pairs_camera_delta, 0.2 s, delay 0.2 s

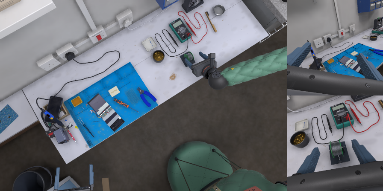R 266 -201 1001, -34 -63 70, 90 -42 6, 76. L -268 288 738, -4 -97 22, 90 6 42, 110. Camera 1804, -1 -15 -99

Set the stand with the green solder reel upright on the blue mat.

R: position x=-5 y=-5 z=+32 rotation rx=+0.0 ry=-0.2 rz=-2.0 grip=-6 | L: position x=+0 y=+0 z=+0 rotation rx=+0.0 ry=-0.1 rz=+0.0
